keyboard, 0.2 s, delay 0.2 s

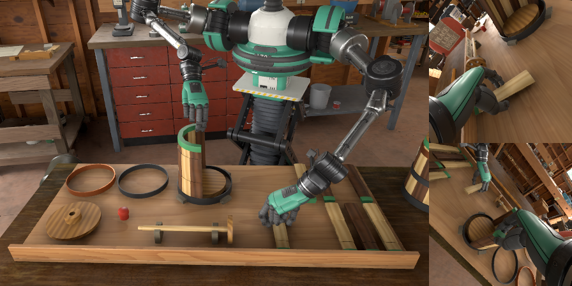R -49 476 896, -5 100 -3, 24 -2 -97, 10, tips 15 36 125, 21 61 127, 4 60 127, -10 40 66, -21 39 60. L 173 652 656, 0 100 0, 100 0 -2, 41, tips 15 -19 124, 24 -74 125, 7 -75 125, -10 -40 66, -21 -39 60. Base. Camera 1440, 0 52 86, 100 1 0

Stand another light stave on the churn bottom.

R> thumb 2 -2 1 index 0 5 1 middle 0 5 1 L> x11 thumb 0 -1 0 index 0 3 0 middle 0 3 0
